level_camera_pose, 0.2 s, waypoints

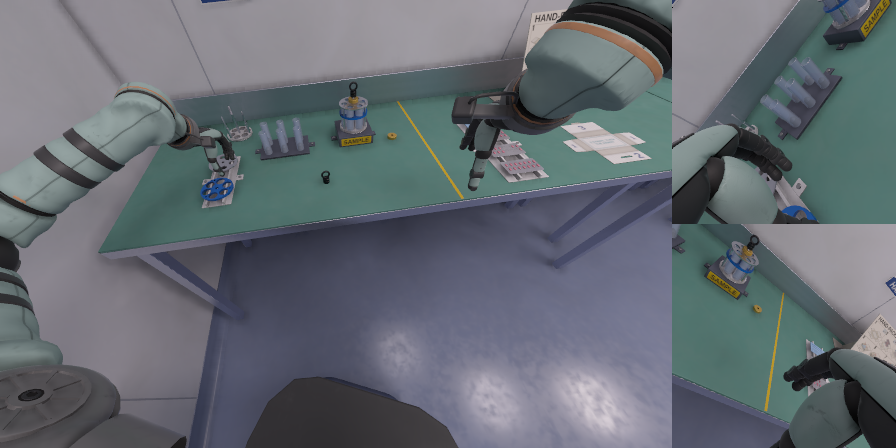R 199 235 291, 0 100 0, 25 0 97, 81, tips 13 -10 103, 18 89 104, 3 90 105. L -294 336 455, 1 100 2, -6 2 -100, 48, tips 13 -9 105, 18 -69 105, 4 -70 105. Base. Camera 465, -5 80 60, 100 6 0
R550559323500600500525500597081t500500500i500500500m500500500 L426584364501600502494502400048t500500500i500500500m500500500 B500500500

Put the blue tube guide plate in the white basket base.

L407596370500600504504504400048t500501500m500499500
